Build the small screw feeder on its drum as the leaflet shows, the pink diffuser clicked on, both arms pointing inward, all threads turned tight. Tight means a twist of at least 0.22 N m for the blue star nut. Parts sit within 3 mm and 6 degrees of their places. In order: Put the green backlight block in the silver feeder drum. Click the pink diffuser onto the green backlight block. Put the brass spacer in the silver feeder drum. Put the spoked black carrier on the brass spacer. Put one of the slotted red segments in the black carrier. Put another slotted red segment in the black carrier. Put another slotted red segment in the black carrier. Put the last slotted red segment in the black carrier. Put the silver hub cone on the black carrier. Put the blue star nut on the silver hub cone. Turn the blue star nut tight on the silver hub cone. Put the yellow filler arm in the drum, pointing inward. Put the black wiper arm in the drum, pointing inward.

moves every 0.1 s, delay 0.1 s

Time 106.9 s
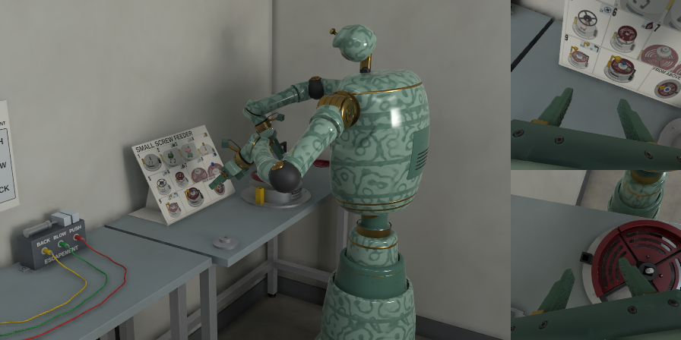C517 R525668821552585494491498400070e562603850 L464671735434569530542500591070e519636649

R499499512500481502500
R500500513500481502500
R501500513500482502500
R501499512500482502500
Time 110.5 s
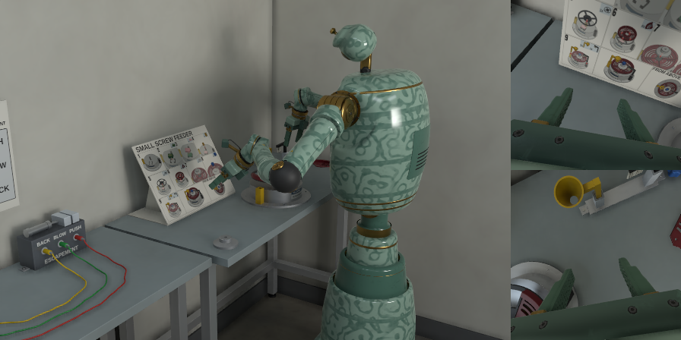C517 R537666861479596518566500576070e613634876 L464671735434569530542500591070e519636649

hold
hold
B504500500
B510501500
B516501500
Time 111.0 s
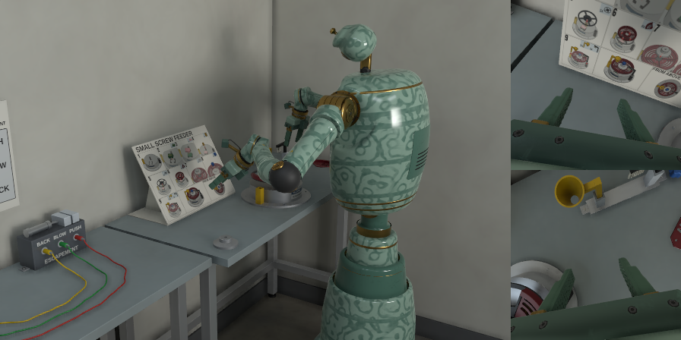C517 R537666861479596517565501576070e613634876 L464671735434569530542500591070e519636649

B520502500
R500500501 B522502500
B522501500
B519501500
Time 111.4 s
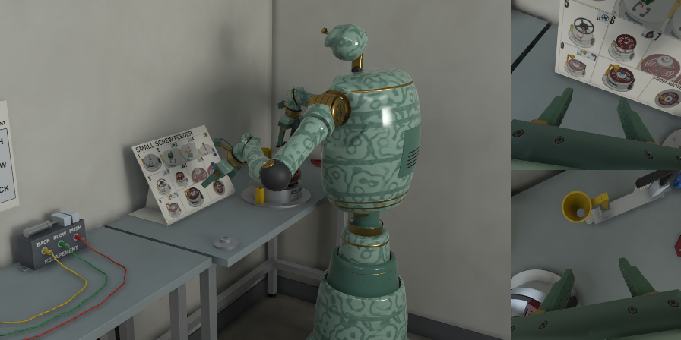C517 R529666866479596517565501576070e606634880 L456671739434569530542500591070e512636653

B514501500
R501499499 B507501500
hold
hold
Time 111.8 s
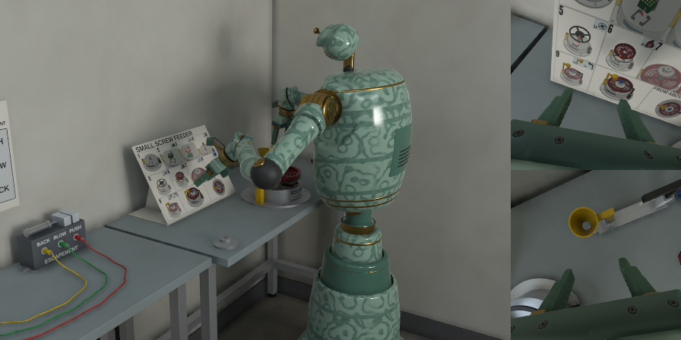C517 R524666869480596517565500576070e601634883 L450671742435570530542500591070e506636656

hold
hold
hold
hold
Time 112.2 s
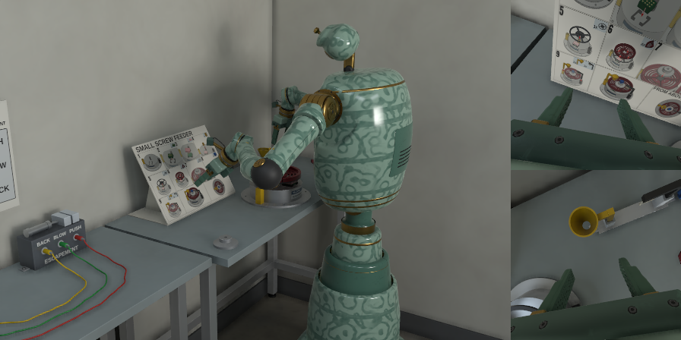C517 R524666869479596517565501576070e601634883 L451671742434570530542500591070e506636656

R500501500e500496503 L501501500e496495499
R500507500e501489509 L500507501e486484497
R500513500e501487513 L500513500e481481496
R500515500e500491513 L500515499e484487497
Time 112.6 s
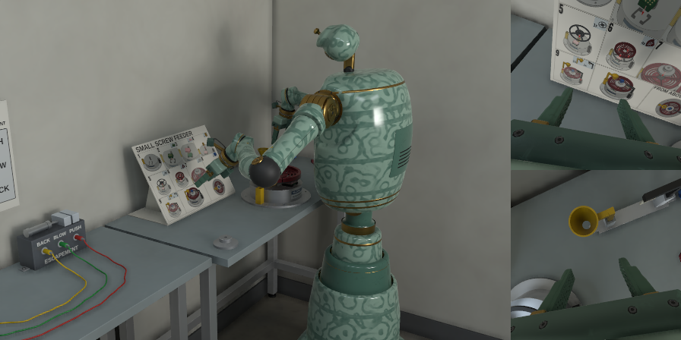C517 R524667868479596517565500576070e601631884 L451672742434569530542500591070e504633656

R501510500e500492509 L500510499e489490499
R501502500e501491505 L500502500e493491500
hold
hold
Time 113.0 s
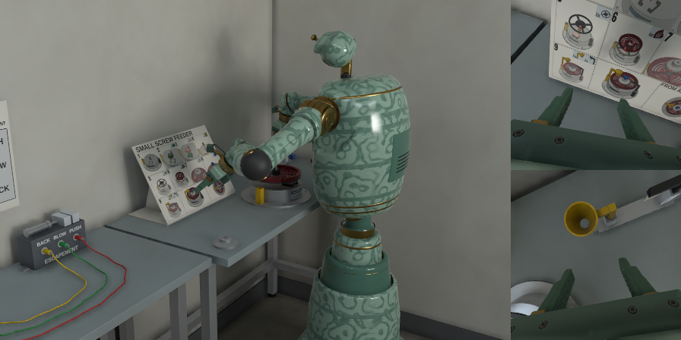C517 R524672869479596517565500576070e601627889 L451677742434569530541500591070e498629655

hold
hold
Re500505499
Re499517495
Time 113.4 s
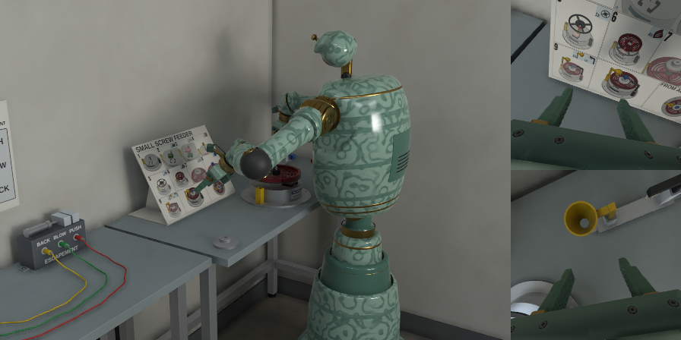C517 R524672868479596517565501576070e601627889 L451677742434569530541500591070e498628655

Re499528490
Re498532486
Re496533484
R500500499e494533482
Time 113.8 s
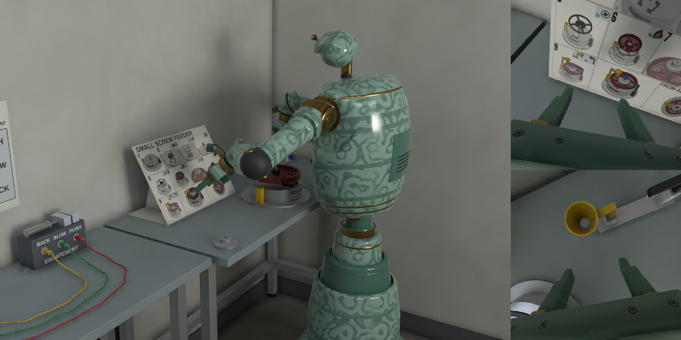C517 R524671869479596517565501576070e601637885 L451677742434569530541500591070e498628655

Re493532480
Re492530478
Re491528477
Re491524477
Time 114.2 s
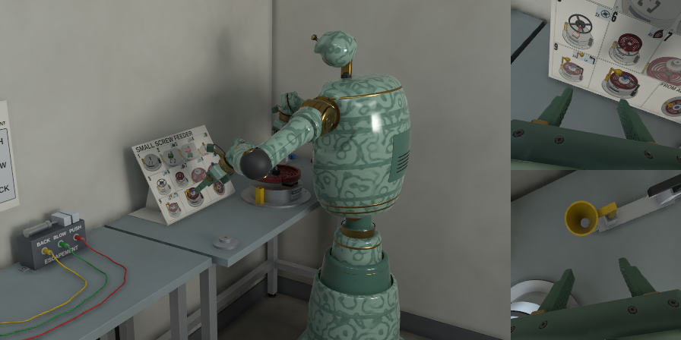C517 R524671868479596517565501576070e598651876 L451677742434570530541500591070e498628655

Re492517483
hold
hold
hold
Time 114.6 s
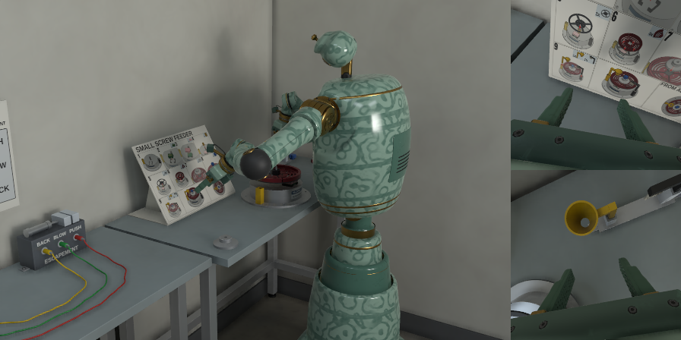C517 R524672868479596517565501576070e595659869 L451677742435570530541500591070e498628655

hold
R509503508502501502460e512505498
R519507517503503504460e527510497
R528510524505505505460e540511496
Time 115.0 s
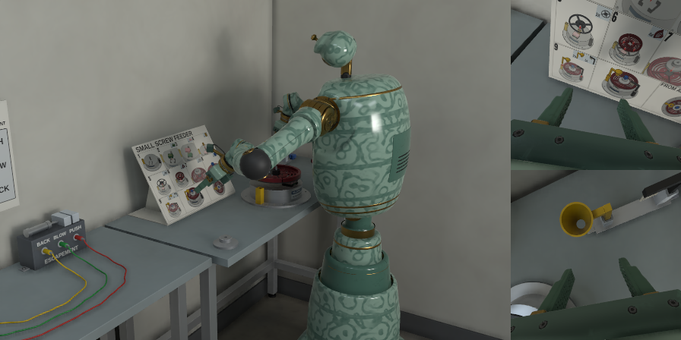C517 R527673871478596519566500575055e597659869 L450677742435570530541500591070e498628655

R534513530506506506486e551506498
R536513533507506507500e557503497
R537513533508506507500
R538513532508506507500
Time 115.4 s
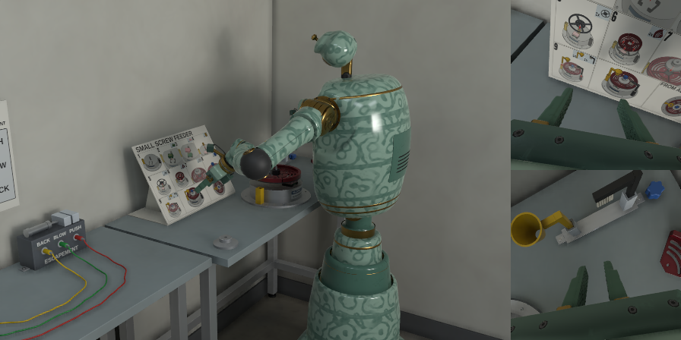C517 R541678884471591530573501569026e618663868 L451677742435570530542500591070e498628655

R540513530508506507500e554502478
R543513527508507507500e552500472
R544512524509507506500e550498468
R546511520509507506500e547496463
